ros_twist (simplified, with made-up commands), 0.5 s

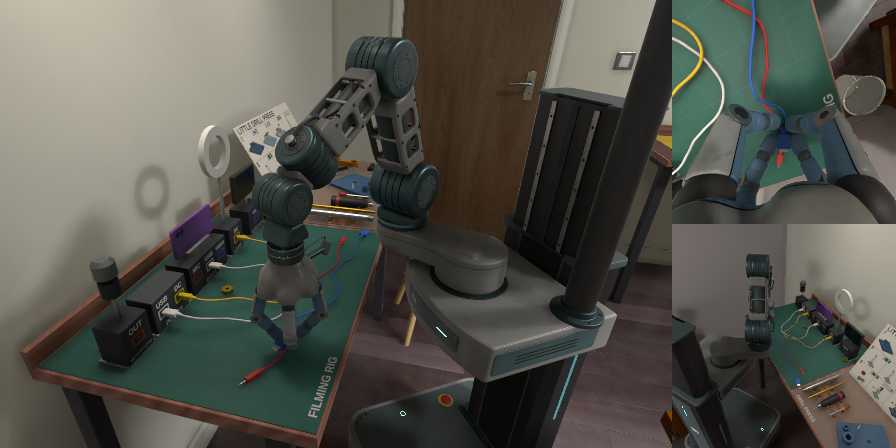R 445 23 850, 0 0 -100, 24 97 0, 24, tips 0 -20 155, 15 0 153, 0 23 157, -24 0 156. Base. Camera 551 588 1361, -29 -84 -46, -95 32 0

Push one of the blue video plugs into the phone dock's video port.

twist: {linear: {x: 0.008, y: -0.004, z: 0.000}, angular: {x: -0.01, y: -0.01, z: -0.07}}
gripper: {position: 0.009}
thumb: {thumb_x: 0.000, thumb_y: 0.000, thumb_z: 0.000}
index: {index_x: 0.000, index_y: 0.000, index_z: 0.000}
middle: {middle_x: 0.000, middle_y: 0.000, middle_z: 0.000}
ring: {ring_x: 0.000, ring_y: 0.000, ring_z: 0.000}
cmd_vel: {linear: {x: 0.000, y: 0.000}, angular: {z: 0.000}}
